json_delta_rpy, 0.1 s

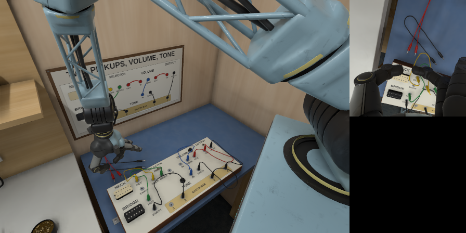R 657 66 124, 8 -1 -100, -9 -100 0, 18, tips 0 -22 157, 30 124 158, 0 19 160, -30 124 157. Base. Camera 182 341 724, 44 -68 -59, -84 -55 2

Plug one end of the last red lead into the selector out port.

{"arm": {"position": {"x": 3.8, "y": -0.3, "z": -12.7}, "rotation": {"roll": 0.5, "pitch": 1.1, "yaw": -3.8}}}
